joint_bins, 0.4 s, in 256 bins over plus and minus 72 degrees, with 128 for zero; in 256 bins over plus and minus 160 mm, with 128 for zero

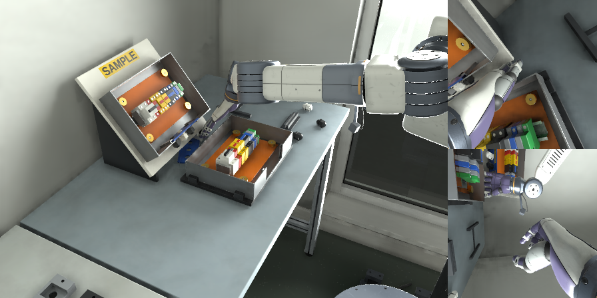R joints 29 41 -78 125 -51 -73 34, 498 -119 191, 83 -41 -37, 55 72 43, 17, tips 15 24 124, 15 69 126, 7 43 74, -10 41 66, -22 39 59. L joints 76 12 -106 56 71 -62 78, 644 78 44, -33 -15 -93, -85 -38 36, 29, tips 56 -104 74, 27 -144 96, 5 -152 104, -18 -145 98, -39 -121 88. Torso joints 779. Base. Camera -140 972 837, 55 -60 -59, -73 -68 0

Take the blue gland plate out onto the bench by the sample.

128 128 128 128 128 128 128 44 128 128 128 128 128 128 128 128 128 128 128 128 128 128 128 129 132 127 135 125 129 131 79 128 128 128 128 128 128 128 128 128 128 128 128 128 128 128 128 128 128 128
